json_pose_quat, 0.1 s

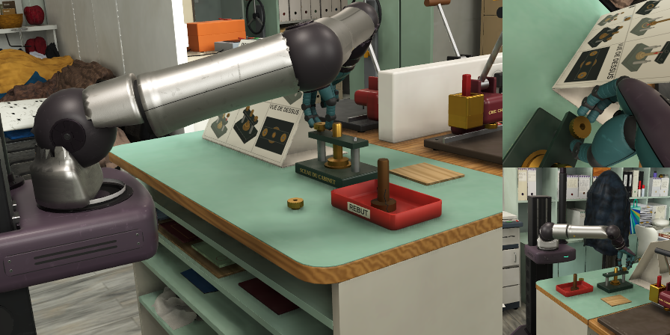R 602 232 111, 1 -2 -100, -13 99 -2, 31, tips 15 24 124, 24 70 125, 6 70 125, -10 41 65, -22 39 59. Camera -53 -908 382, 38 89 -27, 91 -41 -7
{"arm": {"position": [0.602, 0.232, 0.111], "rotation": [0.003, -0.063, 0.998, -0.009], "gripper": 0.031, "thumb": [0.015, 0.024, 0.124], "index": [0.024, 0.070, 0.125], "middle": [0.006, 0.070, 0.125], "ring": [-0.010, 0.041, 0.065], "little": [-0.022, 0.039, 0.059]}}

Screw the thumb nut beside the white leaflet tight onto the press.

{"arm": {"position": [0.601, 0.234, 0.108], "rotation": [0.001, -0.367, 0.930, -0.003], "index": [0.024, 0.069, 0.125], "middle": [0.006, 0.069, 0.125]}}
